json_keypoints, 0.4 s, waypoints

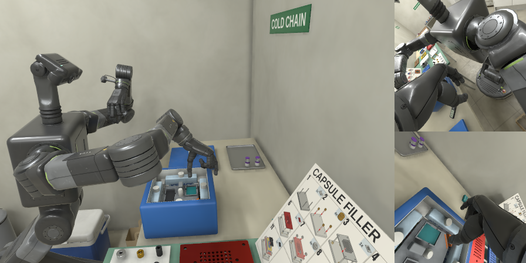R 517 -156 170, -4 -19 -98, 98 -18 -1, 55, tips 15 -2 124, 15 91 125, 6 44 75, -10 40 66, -21 39 60. L 219 220 300, 0 0 -100, 43 90 0, 27, tips 15 -25 125, 23 -68 126, 6 -68 126, -10 -40 66, -22 -39 60. Base. Camera 337 -892 628, 21 91 -36, 97 -24 -6
{"right": {"points": [521.8, -133.3, 287.9, 480.1, -149.7, 170.5, 553.8, -163.0, 170.0], "thumb": [15.1, -2.4, 124.3], "index": [14.9, 90.8, 125.2], "middle": [6.3, 44.1, 74.7], "ring": [-9.8, 39.9, 65.8], "little": [-21.4, 39.2, 59.6]}, "left": {"points": [219.6, 219.8, 420.4, 229.3, 240.7, 300.3, 208.9, 198.3, 300.5], "thumb": [15.3, -25.5, 124.8], "index": [23.5, -67.5, 125.6], "middle": [5.8, -67.6, 125.5], "ring": [-9.8, -40.2, 66.0], "little": [-21.8, -38.7, 59.7]}, "base": [0.0, 0.0, 0.000]}

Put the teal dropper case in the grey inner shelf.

{"right": {"points": [600.4, -196.7, 276.8, 567.7, -206.8, 157.8, 627.5, -217.0, 157.7], "thumb": [15.0, 6.2, 124.4], "index": [15.0, 86.6, 125.5], "middle": [6.3, 43.1, 74.7], "ring": [-9.8, 40.9, 65.8], "little": [-20.8, 39.3, 58.9]}, "left": {"points": [219.5, 219.8, 420.7, 229.4, 240.9, 300.6, 208.9, 198.3, 300.7], "thumb": [15.5, -25.1, 124.8], "index": [24.0, -67.5, 125.6], "middle": [5.8, -68.0, 125.5], "ring": [-9.9, -40.5, 65.4], "little": [-21.6, -38.6, 59.7]}, "base": [-0.1, -0.1, 0.000]}
